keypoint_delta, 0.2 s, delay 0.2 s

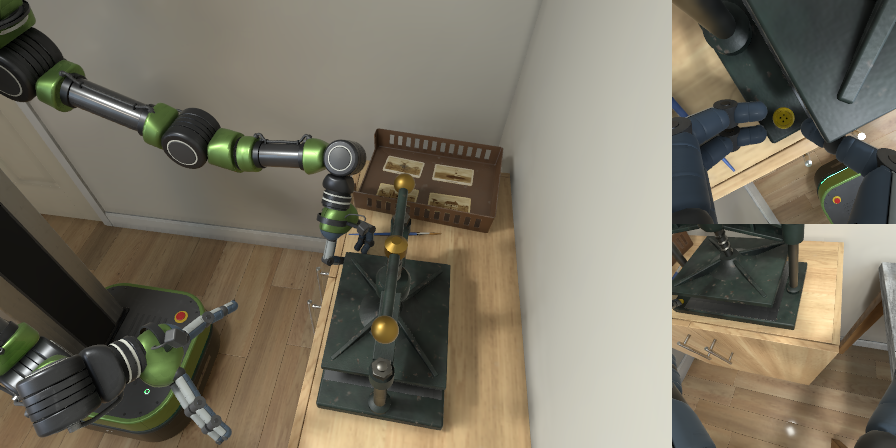R -195 662 266, 81 58 6, 7 0 -100, 126, tips 0 -103 127, 12 102 129, -12 102 129. L -1 808 569, 28 94 -20, -72 7 -69, 28, tips 0 23 129, 12 -22 131, -12 -22 131. Camera 848, -4 77 64, 100 5 0

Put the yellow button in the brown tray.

R500500500t500500500i500500500m500500500 L507513498496500496502500502t500500500i500500500m500500500
